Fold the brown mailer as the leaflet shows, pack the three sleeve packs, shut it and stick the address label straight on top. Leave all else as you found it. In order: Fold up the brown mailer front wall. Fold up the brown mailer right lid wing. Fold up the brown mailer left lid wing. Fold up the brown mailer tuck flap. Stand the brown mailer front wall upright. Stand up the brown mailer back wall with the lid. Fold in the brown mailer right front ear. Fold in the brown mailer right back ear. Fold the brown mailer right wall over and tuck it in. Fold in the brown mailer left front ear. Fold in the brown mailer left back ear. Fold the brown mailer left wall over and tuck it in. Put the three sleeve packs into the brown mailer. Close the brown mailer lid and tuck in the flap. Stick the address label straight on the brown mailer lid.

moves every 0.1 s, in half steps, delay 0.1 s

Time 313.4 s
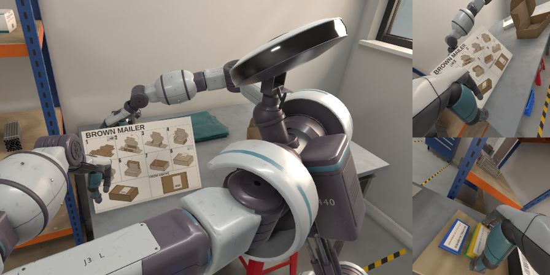C531 R402684549497599510400498490085t521505654i530610655m506611655e539601553 L425657423501600499484500401014t522466653i523418655m509446593e424596286

R509504424500488500500
R510510445500490500500
R504514472
R502518490
R500520497
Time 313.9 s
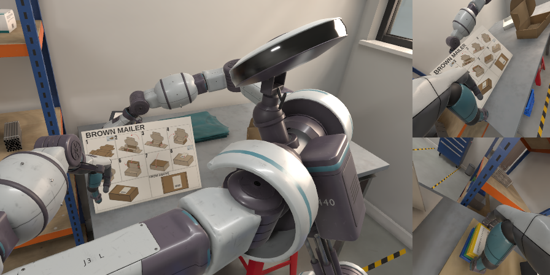C531 R404687535496599511402498483085t521505654i530610655m506611655e539600553 L425657423501600499484500401014t522466653i523418655m509446593e424596286

R500512500
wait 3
Rt501514500i500492500m500495499
Rt500505500i500497500m500498500
Rt500499500i500501500m500501500
hold
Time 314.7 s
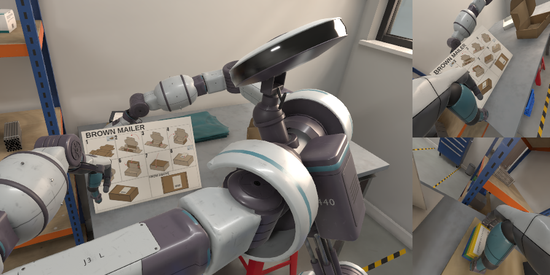C531 R404689535496599510402498483087t521504654i530610655m506611655e538601553 L425657423501600499484500401014t522466653i523418655m509446593e424596286

Rt500499500i500501500m500501500
Ri500501500m500501500
Rt500498500i500503500m500503500
Rt500492500i500508500m500509500
Rt500491500i500508500
Rt501494500
Rt501499500
Ri500501500
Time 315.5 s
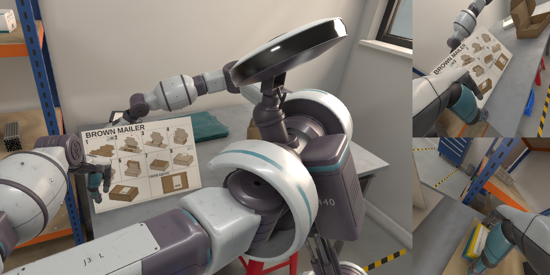C531 R404689535496599510402498483106t521495654i530621655m506621655e538601553 L425657423501600499484500401014t522466653i523418655m509446593e424596286

R500502500
R500508500
R500516500
R500520500e496506498
R500520500e496506498
R500512500e496502498
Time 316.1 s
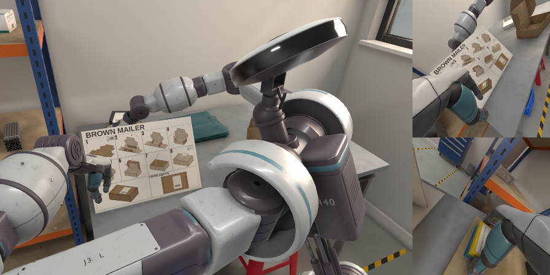C531 R404692535496599510402498483106t522495654i530621655m506621655e538603553 L425657423501600499484500401014t522466653i523418655m509446593e424596286

hold
hold
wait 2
R501500501m500499500
R501498501t500504500i500496500m500495500
Rt500507500i500493500m500492500
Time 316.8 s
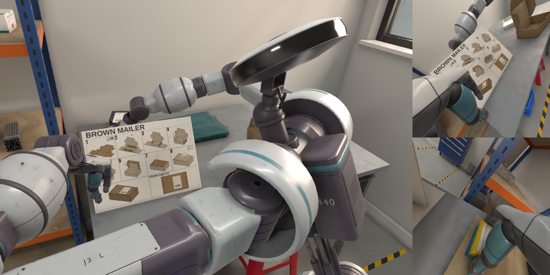C531 R404693535496599510402498483106t521495654i530621655m506621655e537603553 L425657423501600499484500401014t522466653i523418655m509446593e424596286

Rt500510500i500490500m500489500
Rt500510500i500490500m500490500
Rt500506500i500502500m500500499
Ri499500500m500500499
Rt501513501i500494501m500497500
Rt501522501i500486501m500493500
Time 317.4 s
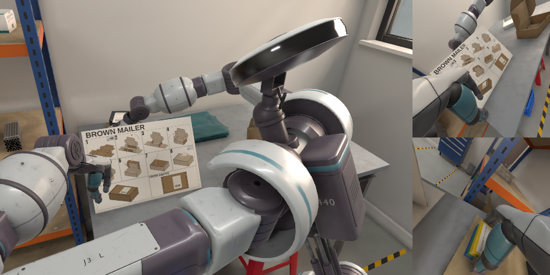C531 R404693536497599510402498483089t521503653i530613655m506612654e538603553 L425657423501600499484500401014t522466653i523418655m509446593e424596286

Ri500488500m500493500
R497498500t501523499i500486499m500491499
R497482500
R497462500
R500432500
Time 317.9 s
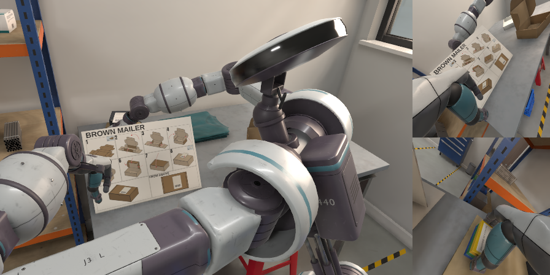C531 R404691536497599510402498483084t522506654i530610655m506611654e538601553 L424657423501600499484499401014t522466653i523418655m509446593e424596286

R501412499e515458505
R511400498500498500500e522450507
R522402494499496499500e529456508
R541412492499492499500e548462513
R557420488500490500500e557464515
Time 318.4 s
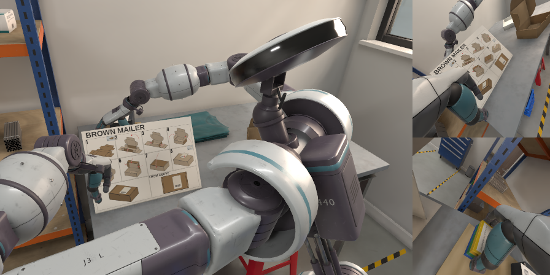C531 R407669535496599510402498481084t522506654i530610655m506611654e545591555 L424657423501600499484500401014t522466653i523418655m509446593e425595286

R569428486500488500500e570472517
R573428485499488499500e567474514
R576434482499488499500e570478514
R574432483499488499500e572480510
R574436484499486499500e573484509
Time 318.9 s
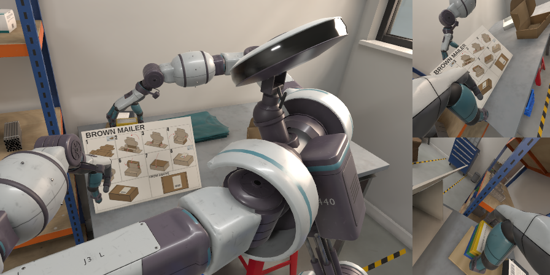C531 R422653531494599510404497472084t522506654i530610655m506611654e560585558 L425657423501600500484500401014t522466653i523418655m509446593e425595286

R573432485499486499500e568484506
R574434484499488499500e565482503
R574434484499488499500
R574432484499488499500
R576434485497486497500
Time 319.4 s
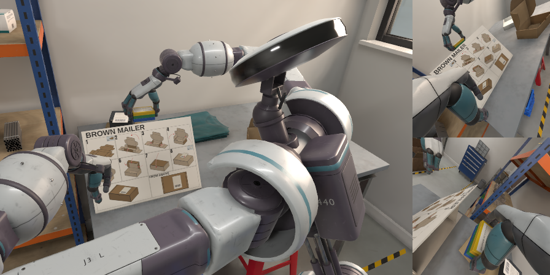C531 R443635527493599509408497460084t522506654i530610655m506611654e582581560 L424657423501600500484500401014t522466653i523418655m509446593e424596286

R574432484499486499500
R573434485500488497500e561490496
R574434484500488497500e556486493
R570436485499488499500
R546458491
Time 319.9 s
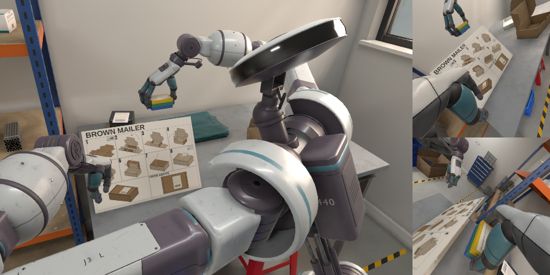C531 R462618522492599509413498450084t522506654i530610655m506611654e598580558 L425657423501600499484500401014t522466653i523418655m509446593e424596286

hold
hold
hold
R499498499
hold
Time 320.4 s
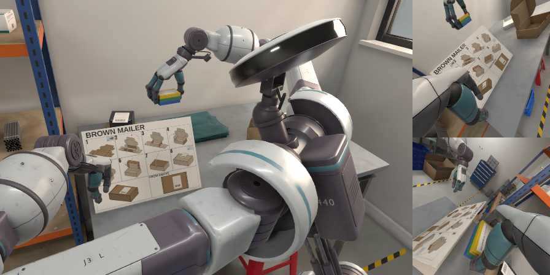C531 R466615522492599508414498448084t522506654i530610655m506611654e599580558 L424657423501600499484500401014t522466653i523418655m509446593e424596286

R503496497
R503496497
hold
hold
Rt499522499m501491499
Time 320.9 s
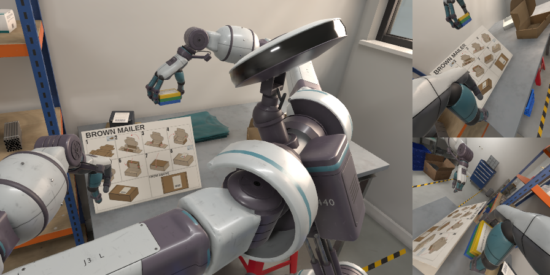C531 R466615521493599508414498448084t522506654i530610655m506611654e599580558 L425657423501600499484500401014t522466653i523418655m509446593e424596286

hold
B498500497
B493500489
B485500477
B476501465
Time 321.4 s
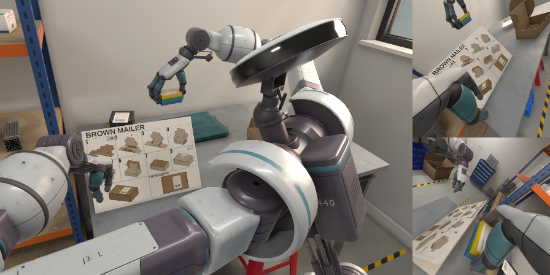C531 R469615522493599508413498450084t521505654i530610655m506611654e602580557 L426657425501600499483500402014t522466653i523418655m509446593e424596287

B468502453
Rt501522499i499487500 B461503443
B455503434
B451503427
B448504422
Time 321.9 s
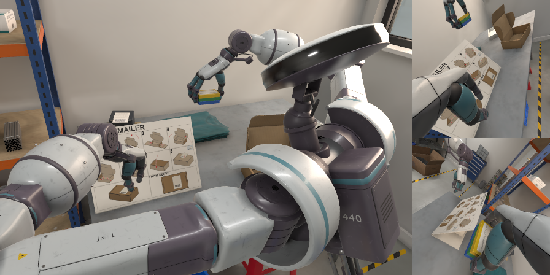C531 R512615527495599509405498468084t521505653i530610655m506611654e644580538 L451657439501600499464499407014t522466653i523418655m509446593e422596302

B446505419
B445505418
B445505418
Rt502522499 B447504421
B451504426
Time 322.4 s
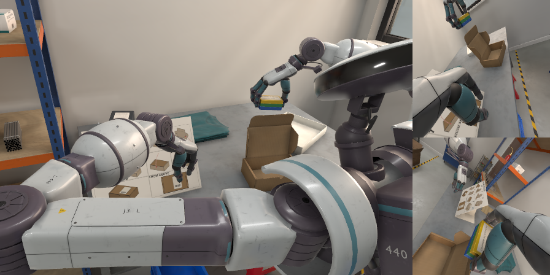C531 R581615516497599511400497499084t521505653i530610655m506610654e714580481 L496657452500600499437499423014t522466653i523418655m509446593e426596334

B456503433
B461503442
B467502452
B475501463
B483500474
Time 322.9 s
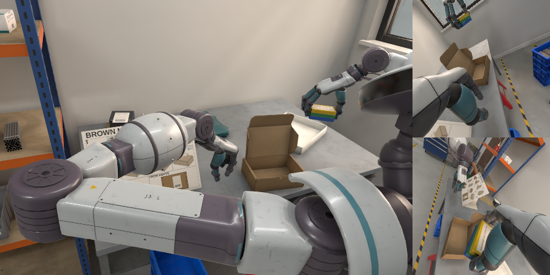C531 R619615500499599511402497517084t522505653i530610655m506610654e741580444 L523656453500600499423499436014t522466653i523418655m509446593e432596349

B492500487
hold
hold
hold
hold
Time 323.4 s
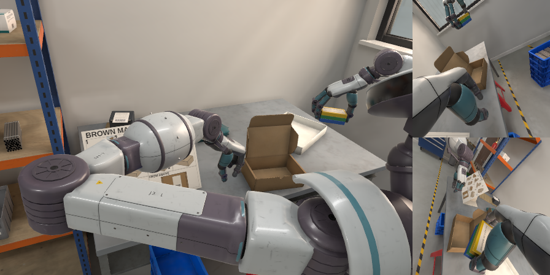C531 R624615497500599511402498520084t522505653i530610655m506610654e747580434 L527657454500600499421499438014t522466653i523418655m509446593e434596353

hold
hold
hold
hold
hold
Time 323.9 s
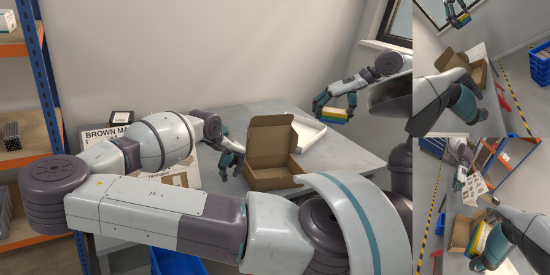C531 R625615497500599511402498521084t522505653i530610655m506610654e747580433 L527657453500600499421499438014t522466653i523418655m509446593e434596352

Re500520506
Re499534510
Re497536512
Re497530510
Re497536512
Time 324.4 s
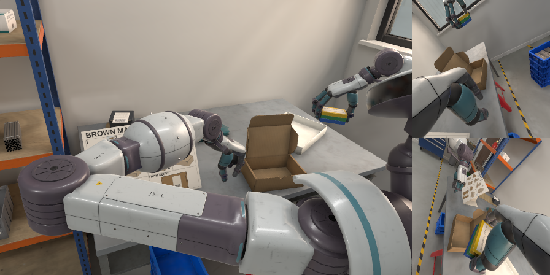C531 R625615497500599511402498521084t522505653i530610655m506610654e747585435 L527657453500600499421500438014t522466653i523418655m509446593e434596352

Re495536514
Re493536511 Le500500500
Re493538511
Re493538511
Re489534513
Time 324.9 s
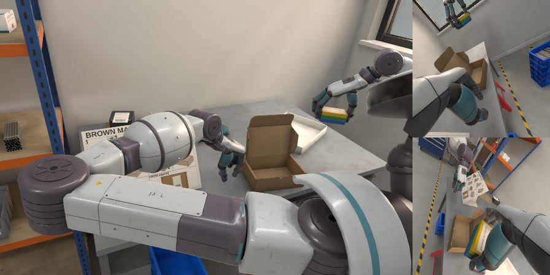C531 R625615497500599511402498521084t522505653i530610655m506610654e746595438 L527656453500600499421500438014t522466653i523418655m509446593e434596352

Re489538513
Re489540513
Re487540513
Re485544515
Re483544515
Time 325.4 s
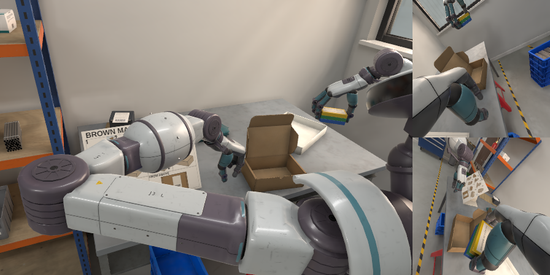C531 R625615497500599511402497520084t522505653i530610655m506610654e743607441 L527656453500600499421500438014t522466653i523418655m509446593e434595352

Re483546515
Re479546516
Re477548516
Re475550516
Re468550517
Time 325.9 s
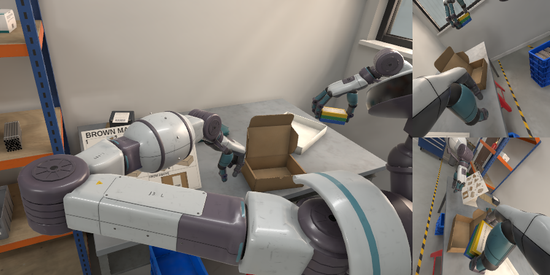C531 R625615497499599511402497521084t522505653i530610655m506610654e737619445 L527657453500600499421500438014t522466653i523418655m509446593e434596352

Re464554519
Re462552519
Re460554519
Re454554520
Re459546517
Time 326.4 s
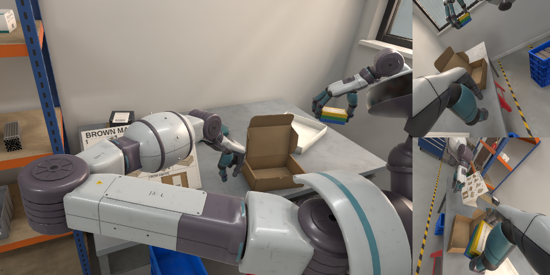C531 R625615497499599511402497521084t522505653i530610655m506610654e730630448 L527657453500600499421500438014t522466653i523418655m509446593e434596352

hold
hold
hold
R496502498
R471528492500492500500
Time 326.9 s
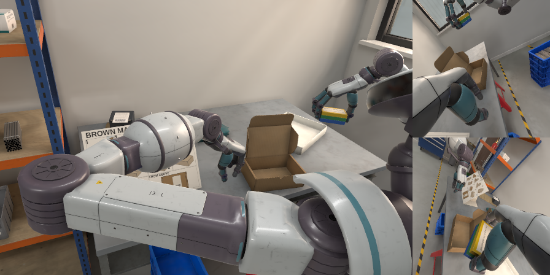C531 R625615497500599511402498521084t522505653i530610655m506610654e725636450 L527657453500600499421500438014t522466653i523418655m509446593e434595352

R441556485500482500500
R423574482500478498500
R421572482500478500500
R423574480500478500500t500522499m500492499
R425572480500478500500
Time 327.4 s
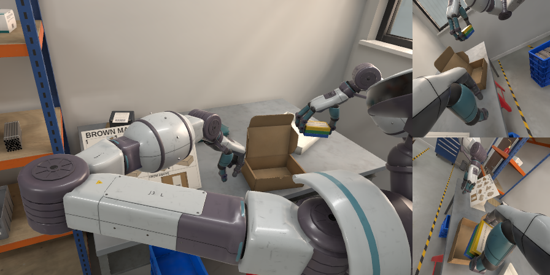C531 R607633493499599511400498503084t522505653i530610655m506610654e715646453 L527657453500600499421499438014t522466653i523418655m509446593e434595353

R425572480500478500500
R423572482500478502500
R423574482500478502500
R427576486500478500500
R438580501500482500500
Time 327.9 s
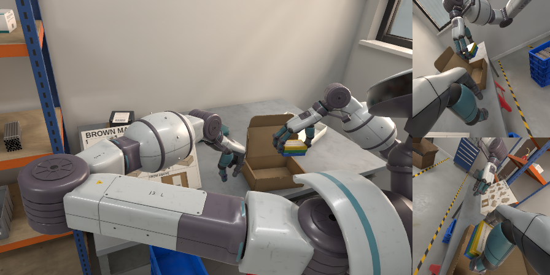C531 R589650489497599510401499486084t522505653i530610655m506610654e705655454 L527657453500600499421499438014t522466653i523418655m509446593e434595353

R450584518500488502500
R467588537500494502500
R480582551
R488572551
R492560544502500500500
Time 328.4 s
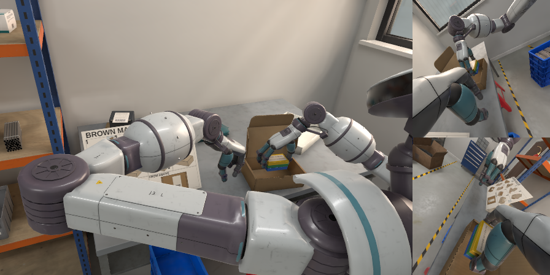C531 R579672496496600509403498477084t522505653i530610655m506610654e695665453 L527657453500600499421499438014t522466653i523418655m509446593e434595353

R496556526
R499558512
R500558504
R502550502
R502538500
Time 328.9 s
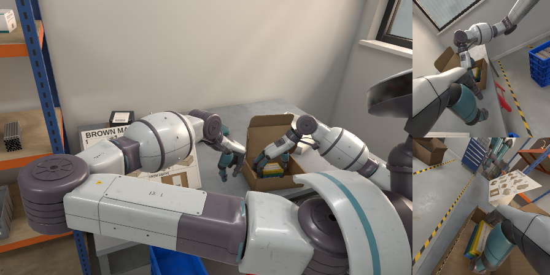C531 R578688501496599509403498477084t522505653i530610655m506610654e694670450 L527657453500600499421499438014t522466653i523418655m509446593e434595352

R502528500
R498520500
R498520498
R500512498
hold
